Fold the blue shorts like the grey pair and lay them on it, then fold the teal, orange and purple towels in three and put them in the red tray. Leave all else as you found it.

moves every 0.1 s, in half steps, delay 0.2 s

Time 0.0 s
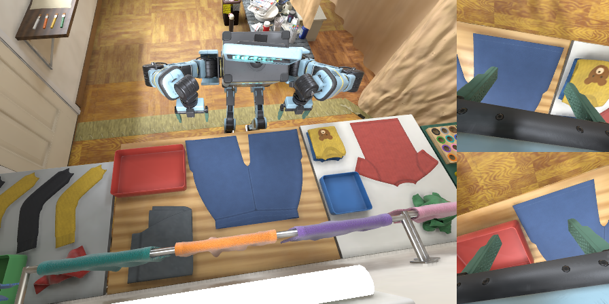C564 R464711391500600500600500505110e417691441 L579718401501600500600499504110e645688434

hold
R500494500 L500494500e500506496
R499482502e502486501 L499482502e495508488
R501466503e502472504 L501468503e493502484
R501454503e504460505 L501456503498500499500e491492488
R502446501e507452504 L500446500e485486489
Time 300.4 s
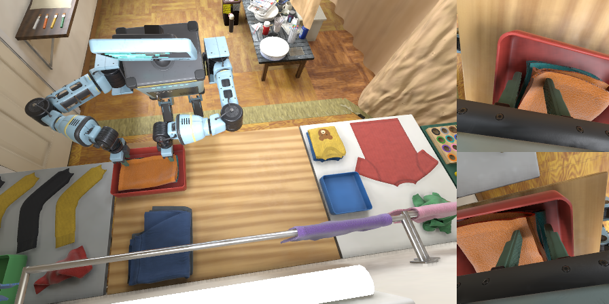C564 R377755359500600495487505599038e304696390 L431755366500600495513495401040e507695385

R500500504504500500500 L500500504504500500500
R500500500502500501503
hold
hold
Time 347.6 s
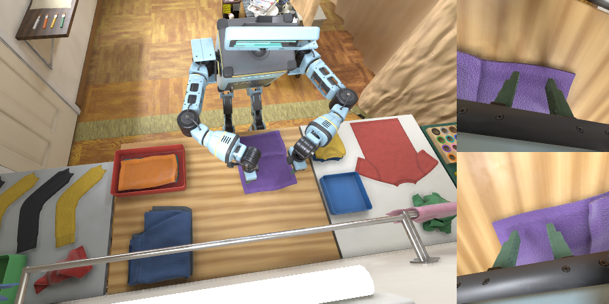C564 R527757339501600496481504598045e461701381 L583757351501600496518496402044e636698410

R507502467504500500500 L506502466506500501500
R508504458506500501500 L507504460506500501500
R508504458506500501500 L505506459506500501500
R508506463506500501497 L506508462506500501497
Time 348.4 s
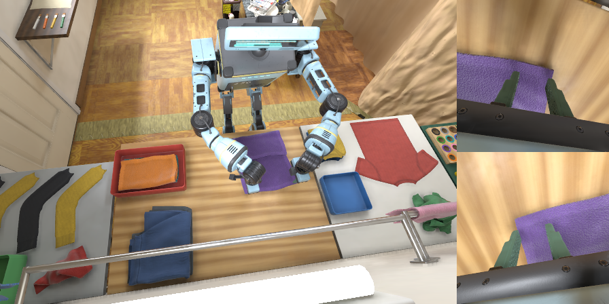C564 R529759326500600504482496598042e476701381 L585759339499600504518504402044e623700405

R503524488502500501500 L502522485503500499500
R502522492 L500518493
L501510498
R501504498
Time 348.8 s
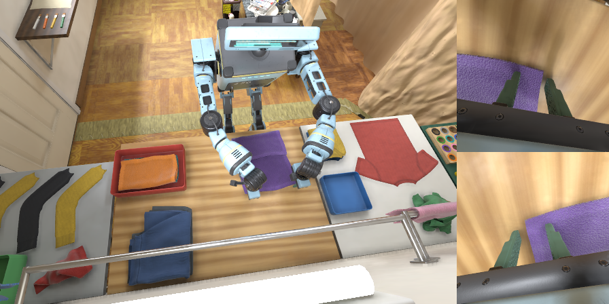C564 R530763322499600507481493598042e486703382 L586763335499600507518507402041e615702403

hold
hold
hold
R501504498500500500496 L501506498500500500497
R500504500 L500506500
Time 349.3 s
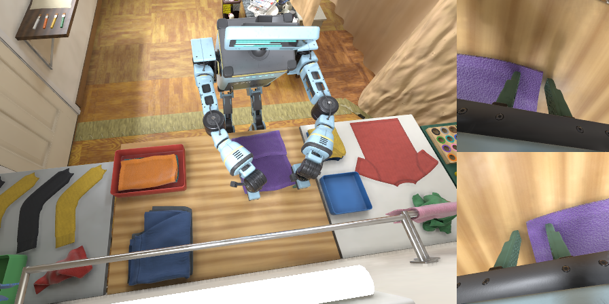C564 R530764322498600507481493598042e488703382 L586764335499600507518507402041e615702403

R500504500501502498496 L501506503500500500495
R499504502 L500506504
R500504504502500501495 L500506504502500501494
R500504504 L500506504
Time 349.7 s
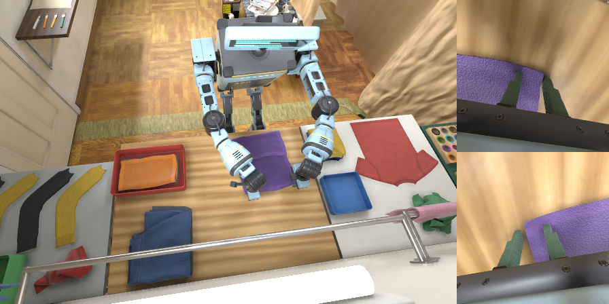C564 R530764322499600508482492598035e488703382 L586764335498600507518507402034e615702403

R501504503500500500495 L500506504503500499497
R500504504 L500506504
R500504504503500499496 L500506504500500500495
R499504506 L499506506500500500500
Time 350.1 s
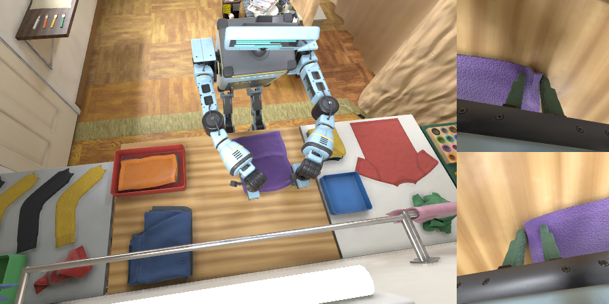C564 R530764323498600508482492598025e487704382 L585764336498600509518509402025e615702403

R500506504502500501494 L501506505502500501497
R496506502 L500506504
R498504503500500500496 L500506504503500499495
R497504505502500501500 L499506506
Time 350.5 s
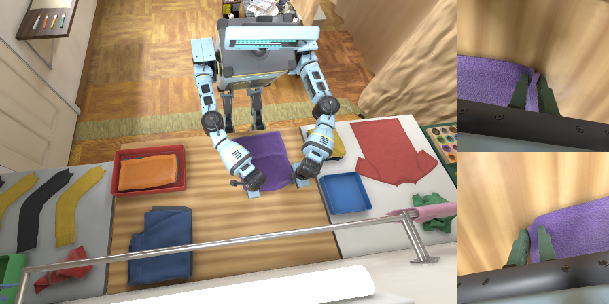C564 R530764324498600509482490598016e486704382 L585764337498600509518509402017e616703403

R497506505502500501494 L500506504500500500494
R499504506502500501494 L500506507500500500494
R497504505 L500506507
hold
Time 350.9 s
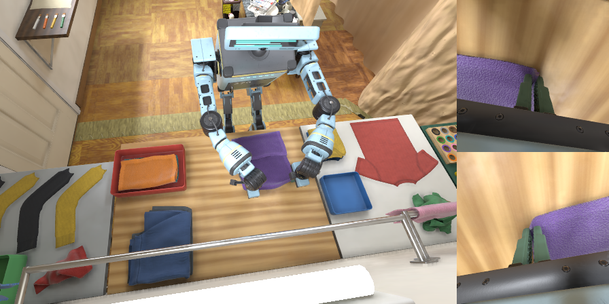C564 R529764325498599510482490598006e485704382 L585764338498599510518510402006e617703403

hold
L501506503500500500490
hold
hold
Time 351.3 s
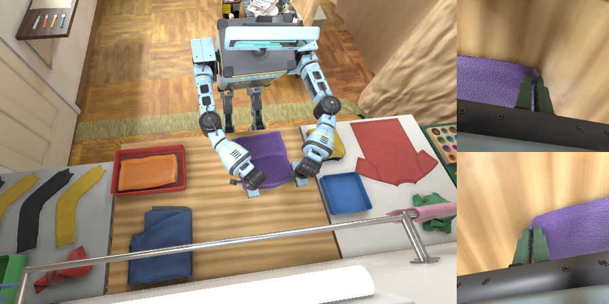C564 R529764326498599510482490598006e484704382 L585764339498599510518510402005e618703404

R499500502 L500502500
R499494502 L500496500
R499486502 L501488503e504486498
R499478502 L500480504
R500474504e489480498 L500474504
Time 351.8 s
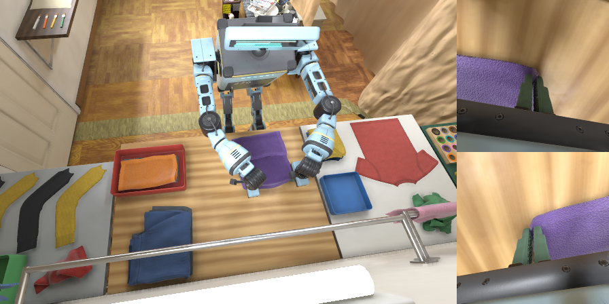C564 R529764326498599510482489598006e483704381 L585763339498599510518510402005e618702404

R499470506 L499474506
R498466508 L499468506
R498464511 L498464511
R498462515 L496460516
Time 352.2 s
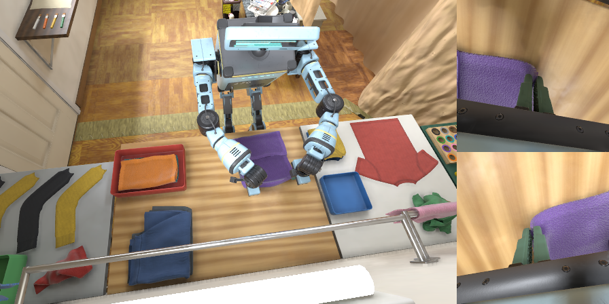C564 R529758327498599510482490598005e481700381 L585758340498600510518510402005e620699404

R497458521498500499500 L495460520
R494458527 L497458526498500499500
R491458532498500499500 L494458531
R493462535497500498500 L493460533497500501500
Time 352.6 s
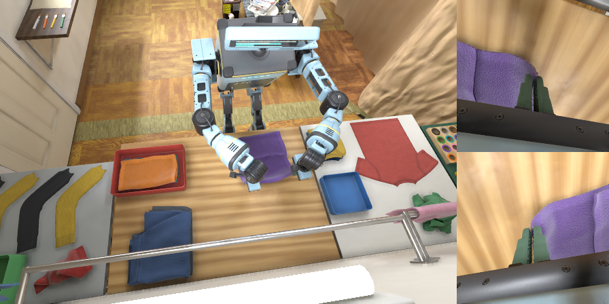C564 R528750330498600510482490598005e476697380 L584750343498600510518510402005e623695405

R493466535496500500500 L492466534496500500500e530478512
R492472537497500501500 L492472537496500500500e532476516
R493474540497500498500 L492474537496500500500e529484514
R492476542495500497500e458486506 L492476542496500500500e529488514
